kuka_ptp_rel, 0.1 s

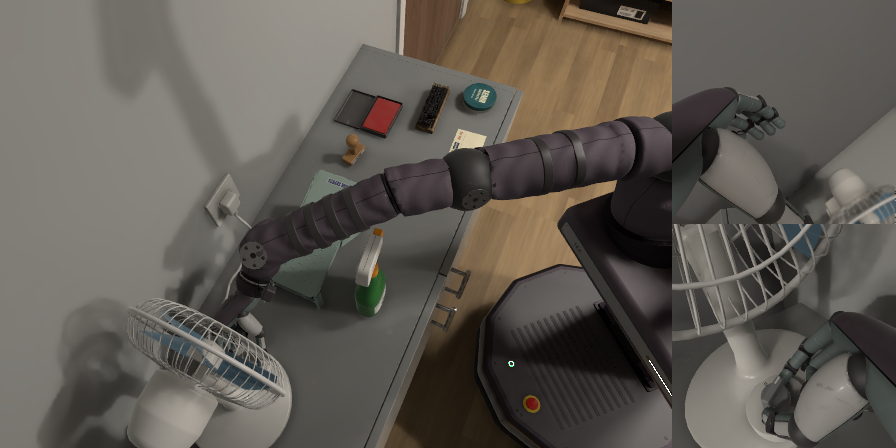R joints 7 77 -5 27 39 43 -17, 860 -163 52, 4 68 -73, 100 -6 0, 13, tips 13 21 139, 13 59 140, 7 38 66, -9 36 57, -23 36 52. L joints 88 38 103 139 17 -43 11, 587 185 347, 70 -70 -13, -71 -69 -10, 114, tips 15 24 137, 21 -109 141, 4 -109 140, -13 -110 136, -28 -111 118. Torso joints 523. Camera 689 103 1006, -8 -46 -89, -94 32 -8

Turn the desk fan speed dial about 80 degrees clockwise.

R: PTP_REL {A1 -0.03, A2 -2.20, A3 0.43, A4 4.67, A5 1.93, A6 -3.70, A7 -0.91}
R: GRIP(0.0)
R: SET_thumb({thumb_x 0.2, thumb_y 1.1, thumb_z -0.3})
R: SET_index({index_x -0.3, index_y 0.9, index_z 1.1})
L: PTP_REL {A1 -0.10, A2 0.00, A3 -0.06, A4 -0.03, A5 0.01, A6 -0.01, A7 -0.01}
